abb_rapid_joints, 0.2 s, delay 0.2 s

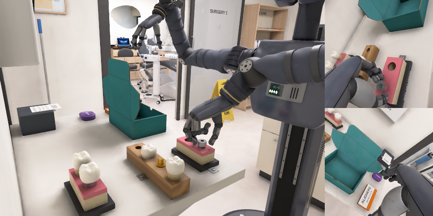R joints -58 84 112 108 96 -106 13, 337 -492 303, 0 0 -100, 100 0 0, 96, tips 15 -12 123, 21 106 124, 4 106 125, -13 107 122, -28 104 102. L joints 107 24 -106 115 71 -50 54, 460 -46 73, 0 0 -100, -68 74 0, 30, tips 15 -24 124, 24 -69 126, 6 -69 125, -10 -40 66, -21 -39 59. Torso joints 603. Camera 912 346 346, -59 -75 -30, -79 61 2
T_ROB_R: MoveAbsJ [-58.1,83.9,112.4,108.3,96.2,-106.3,13.2], vmax, fine, tool0;
T_ROB_R: g_MoveTo 96.0;
T_ROB_R: Set_thumb [14.9,-12.0,123.1];
T_ROB_R: Set_index [21.1,105.6,124.2];
T_ROB_R: Set_middle [3.9,106.3,125.3];
T_ROB_R: Set_ring [-12.5,106.7,121.6];
T_ROB_R: Set_little [-28.2,104.4,102.2];
T_ROB_L: MoveAbsJ [107.4,24.1,-105.9,114.8,71.2,-49.6,54.1], vmax, fine, tool0;
T_ROB_L: g_MoveTo 29.9;
T_ROB_L: Set_thumb [14.7,-24.2,124.3];
T_ROB_L: Set_index [24.0,-69.3,125.8];
T_ROB_L: Set_middle [6.5,-68.9,124.9];
T_ROB_L: Set_ring [-10.1,-40.0,65.8];
T_ROB_L: Set_little [-21.2,-39.1,59.4];
Set_torso [602.6];

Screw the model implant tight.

T_ROB_R: MoveAbsJ [-58.0,84.2,112.5,108.2,96.2,-106.5,13.3], vmax, fine, tool0;
T_ROB_L: MoveAbsJ [107.1,12.3,-102.8,114.1,64.8,-81.4,103.5], vmax, fine, tool0;
T_ROB_L: g_MoveTo 30.3;
T_ROB_L: Set_thumb [15.0,-24.0,124.3];
T_ROB_L: Set_index [24.0,-69.8,125.8];
T_ROB_L: Set_middle [6.5,-68.9,124.8];
T_ROB_L: Set_ring [-10.2,-39.9,65.9];
T_ROB_L: Set_little [-20.9,-39.4,59.5];
Set_torso [601.5];
